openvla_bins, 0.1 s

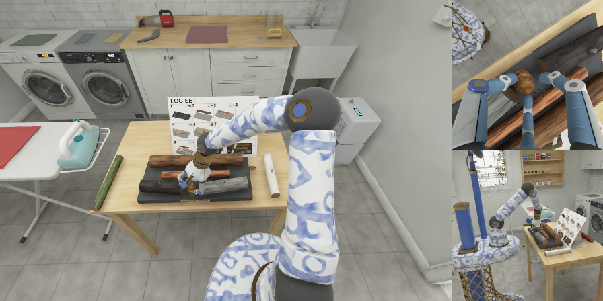R -135 141 778, -32 65 69, -50 -73 46, 43, tips 0 -29 146, 27 16 147, -24 15 145. Base. Head -2 49. Camera 770, 0 -66 -75

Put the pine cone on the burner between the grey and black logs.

133 120 121 132 125 123 110 128 124 128 131 129 128 124 130 128 128 128 128 128 128
